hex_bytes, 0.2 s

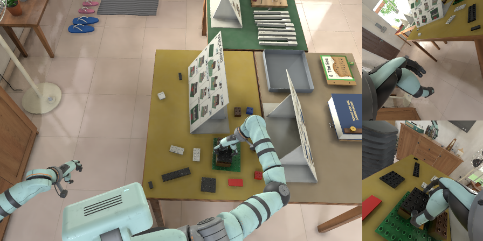R 193 1165 526, -3 95 -31, -100 0 10, 36, tips 13 6 97, 13 72 97, 5 38 53. L -419 1097 406, 0 100 0, -38 0 -92, 39, tips 12 -13 104, 18 -65 105, 3 -65 105. Base. Camera 2014, 0 86 52, 100 0 0

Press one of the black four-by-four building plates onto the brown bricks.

800800800800800800BDC800800800800800800800800800800800800800800800839800800800800800800800800800800800800
